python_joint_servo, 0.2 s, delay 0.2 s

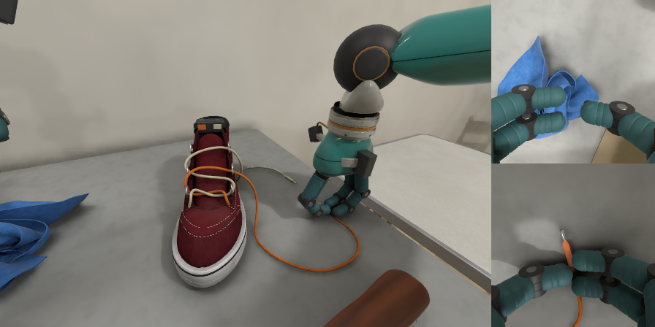R joints 62 56 -66 102 72 -81 140, 439 -215 801, 1 -1 -100, 15 -99 1, 0, tips 0 -9 130, 12 7 131, -12 6 130. L joints 113 68 -107 118 94 -61 96, 440 193 962, 16 -2 -99, -88 -45 -14, 11, tips 0 14 129, 12 -14 131, -12 -13 131. Torso joints 479. Base. Head -12 30. Camera 196 -19 1058, 85 -18 -50, -21 -98 0
right.servo_j([1.090, 0.981, -1.143, 1.784, 1.249, -1.413, 2.436])
right.gripper.move(0.000)
right.move_thumb(0.000, -0.009, 0.130)
right.move_index(0.012, 0.007, 0.131)
right.move_middle(-0.012, 0.006, 0.130)
left.servo_j([1.981, 1.189, -1.868, 2.052, 1.633, -1.064, 1.681])
left.gripper.move(0.011)
left.move_thumb(0.000, 0.014, 0.129)
left.move_index(0.012, -0.014, 0.131)
left.move_middle(-0.012, -0.013, 0.131)
torso.move(0.479)
base.move(0.000, 0.000, 0.000)
head.move(-0.209, 0.526)

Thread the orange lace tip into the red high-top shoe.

right.servo_j([1.089, 0.981, -1.144, 1.784, 1.248, -1.412, 2.436])
right.move_thumb(0.000, -0.006, 0.128)
right.move_index(0.012, 0.004, 0.130)
right.move_middle(-0.012, 0.003, 0.129)
left.move_middle(-0.012, -0.014, 0.131)
